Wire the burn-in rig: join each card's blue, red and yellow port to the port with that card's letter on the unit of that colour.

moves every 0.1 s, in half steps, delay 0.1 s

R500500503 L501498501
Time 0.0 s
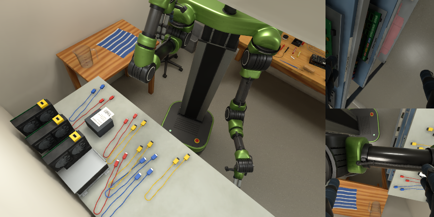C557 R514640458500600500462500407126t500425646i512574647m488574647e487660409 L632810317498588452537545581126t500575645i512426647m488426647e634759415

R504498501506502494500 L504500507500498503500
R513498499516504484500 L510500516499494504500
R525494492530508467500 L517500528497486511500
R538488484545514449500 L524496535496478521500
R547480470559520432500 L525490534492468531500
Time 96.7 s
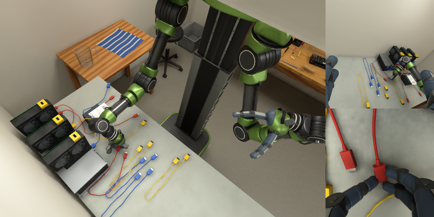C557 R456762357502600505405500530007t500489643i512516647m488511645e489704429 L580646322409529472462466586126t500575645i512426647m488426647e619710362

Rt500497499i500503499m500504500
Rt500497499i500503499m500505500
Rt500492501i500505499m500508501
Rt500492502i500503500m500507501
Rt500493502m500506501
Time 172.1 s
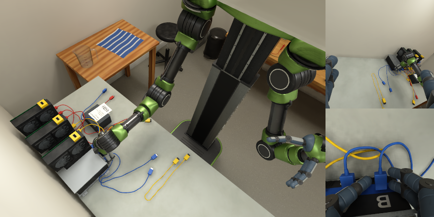C557 R441754339502599486579490439026t500478645i512522647m488521646e508701404 L604646299409529472463466586126t500575645i512426647m488426647e644710339

R555450541472522506500
R571458542453536507500
R583472538436554507500
R590482531424566506500
R599488526419576499500
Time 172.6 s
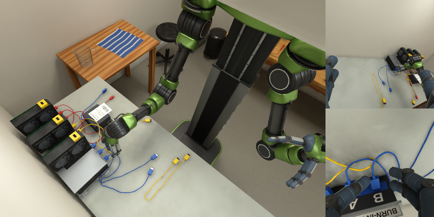C557 R451746345494594468569480430030t500476645i512523647m488523646e519710416 L604646299409529472463466586126t500575645i512426647m488426647e644710339

R605490520418580489500
R609490516422584479500
R612492513425586470500
R615494507429588460500
R616494503435588452500
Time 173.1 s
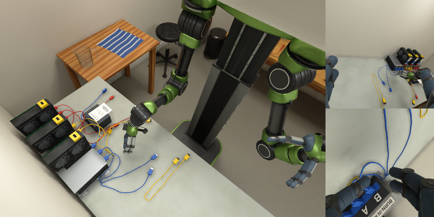C557 R472743347470567432522435427030t500476645i512523647m488523646e541719443 L604646299409529472463466586126t500575645i512426647m488426647e644710339

R619496497441588443500
R619496492448586436500
R619498486455586432500
R617498482463586426500
R616500477470586422500
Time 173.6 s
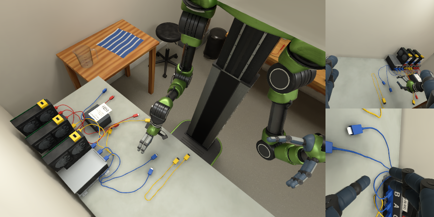C557 R492742346453555431465417457030t500476645i512523647m488523646e546719453 L604646299409529472463466586126t500575645i512426647m488426647e644710339

R613502475479584419500
R610506475487584417500
R605512475497582415500
R598518479507582414500
R591526480517582415500
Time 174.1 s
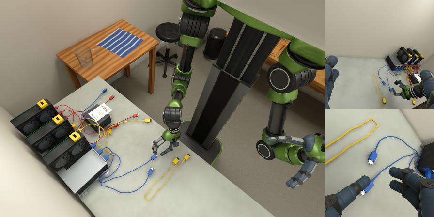C557 R513743341452572450416445502030t500476645i512523647m488523646e544719450 L604646299409529472463466586126t500575645i512426647m488426647e643710339

R582534483527582417500
R574542486534580421500
R564546487541578425500
R554546492547572431500
R540538494541558442500
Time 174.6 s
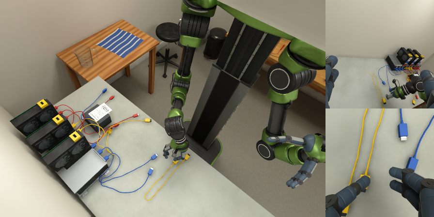C557 R529751338479596484411488545030t500476645i512523647m488523646e541719437 L604646299409529472463466586126t500575645i512426647m488426647e644710339

R528528497531544458500
R517516500520526475500
R510508501510514487500
hold
hold
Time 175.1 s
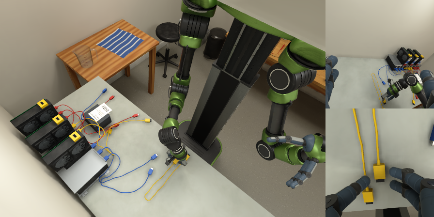C557 R535757338505600507426499567030t500476645i512523647m488523646e539717429 L604646299409529472463466586126t500575645i512426647m488426647e644710339

hold
hold
R497516503
R494534503497500500500
R494544503
R497542503
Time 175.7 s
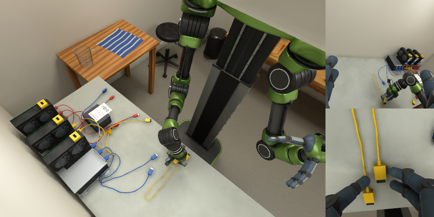C557 R535758338506600507427500568030t500476645i512523647m488523646e539717429 L604646299409529472463466586126t500575645i512426647m488426647e644710339

R500528503
R500516503
hold
Rt500504500i500497500m500497500
R500504503500500500500i500491500m500496500
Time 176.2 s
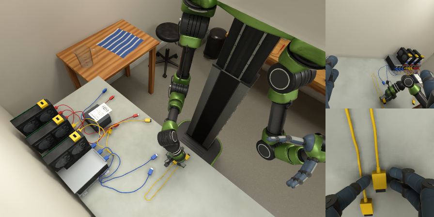C557 R535763338506600506427500568030t500476645i512523646m488523646e539717430 L604646299409529472463466586126t500575645i512426647m488426647e644710339

Rt500504500i500491501m500496500
Rt500504500i500497501m500496500
Rt500504500i500496500m500496500
Rt500499500i500501500m500496500
Rt500506498i500496499m500496499
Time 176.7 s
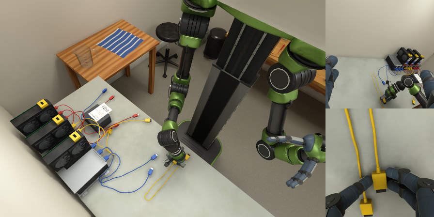C557 R535763338505600506427500568020t500481646i512518646m488518646e539717430 L604646299409529472463466586126t500575645i512426647m488426647e643710339

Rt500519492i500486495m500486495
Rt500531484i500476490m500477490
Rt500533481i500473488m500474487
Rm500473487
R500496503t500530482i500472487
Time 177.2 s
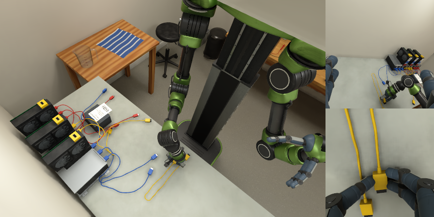C557 R535764338505600506427500568015t500485644i512517646m488517646e539717430 L604646299409529472463466586126t500575645i512426647m488426647e644710339

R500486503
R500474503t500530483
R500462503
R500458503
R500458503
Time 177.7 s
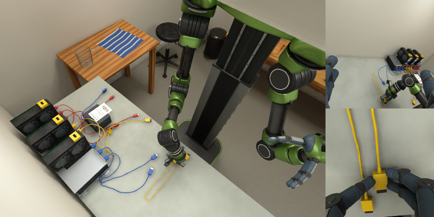C557 R535761338506600506427500568015t500485644i512517646m488517646e539717429 L604646299409529472463466586126t500575645i512426647m488426647e644710339

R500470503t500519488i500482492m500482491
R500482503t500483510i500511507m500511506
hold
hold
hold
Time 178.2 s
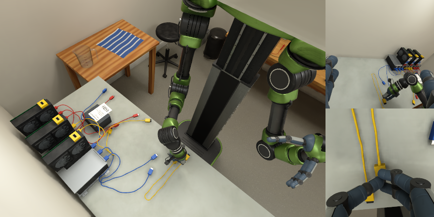C557 R535756338506600506427500568000t500493642i512508645m488509645e539717429 L604646299409529472463466586126t500575645i512426647m488426647e644710339

Rt500497501i500503500m500503501
Rt500490500i500510500m500510500
hold
hold
hold
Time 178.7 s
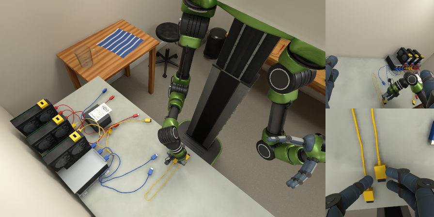C557 R535756338506600506427500568026t500478646i512521647m488521646e539717429 L604646299409529472463466586126t500575645i512426647m488426647e644710339

hold
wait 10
R500518506500496500500
R500538506500494500500
R500550508
R500548506
